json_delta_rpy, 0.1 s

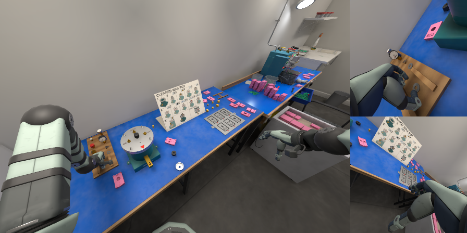R 443 -365 1076, 0 -1 -100, 99 16 -1, 81, tips 13 -10 103, 18 89 104, 3 90 105, -11 90 102. L 432 453 833, 3 2 -100, -87 -50 -4, 20, tips 14 -17 91, 14 -62 91, 5 -37 63, -9 -34 56. Base. Camera 137 6 1503, 74 6 -67, 8 -100 0

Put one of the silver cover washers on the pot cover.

{"left": {"position": {"x": -0.1, "y": 0.9, "z": -1.2}}}
